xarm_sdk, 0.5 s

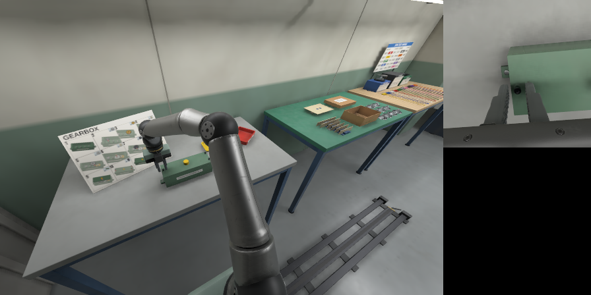R 620 134 97, 0 0 -100, 0 -100 0, 21. Base. Camera 10 112 651, 70 -35 -62, -45 -90 0
arm.set_servo_cartesian([620.2, 133.9, 96.8, 179.9, 0.0, 0.0])
arm.set_gripper_position(166)
base.move(0.0, 0.0, 0.0)

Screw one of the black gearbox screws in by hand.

arm.set_servo_cartesian([620.3, 133.7, 96.6, 179.9, -0.1, 0.1])
arm.set_gripper_position(0)
